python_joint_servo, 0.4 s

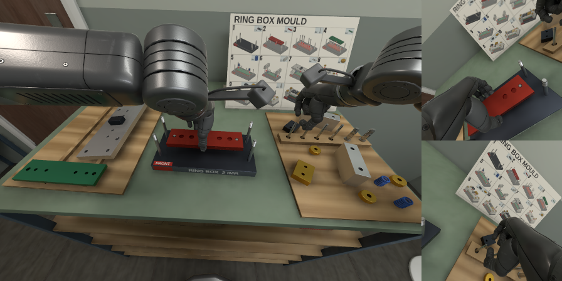R joints 130 66 -90 121 72 -84 63, 528 -278 79, 8 -1 -100, 99 -14 8, 10, tips 17 29 106, 18 65 107, 6 43 75, -10 40 66, -21 39 60. L joints 134 20 -94 111 80 -80 83, 494 -20 67, -1 -1 -100, -98 18 1, 48, tips 16 -15 124, 21 -79 125, 4 -78 125, -12 -78 121, -27 -75 110. Torso joints 112. Base. Head -4 30. Camera 227 -9 336, 68 -7 -73, -7 -100 2
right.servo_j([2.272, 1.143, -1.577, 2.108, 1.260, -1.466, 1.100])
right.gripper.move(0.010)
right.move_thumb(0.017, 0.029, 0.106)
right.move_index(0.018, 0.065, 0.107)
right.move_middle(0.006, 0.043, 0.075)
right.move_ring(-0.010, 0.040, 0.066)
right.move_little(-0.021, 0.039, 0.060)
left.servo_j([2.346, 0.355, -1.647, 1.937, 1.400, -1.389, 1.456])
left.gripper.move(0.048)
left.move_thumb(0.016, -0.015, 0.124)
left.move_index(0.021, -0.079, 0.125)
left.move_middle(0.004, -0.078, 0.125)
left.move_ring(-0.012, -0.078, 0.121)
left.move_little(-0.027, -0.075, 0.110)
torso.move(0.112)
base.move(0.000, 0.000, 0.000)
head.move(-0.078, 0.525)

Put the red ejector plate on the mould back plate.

right.move_index(0.018, 0.064, 0.107)
right.move_ring(-0.009, 0.041, 0.066)
left.servo_j([2.306, 0.354, -1.675, 1.969, 1.341, -1.372, 1.498])
left.gripper.move(0.033)
left.move_thumb(0.016, -0.043, 0.118)
left.move_index(0.021, -0.063, 0.122)
left.move_middle(0.005, -0.069, 0.123)
left.move_ring(-0.013, -0.073, 0.121)
head.move(-0.076, 0.525)
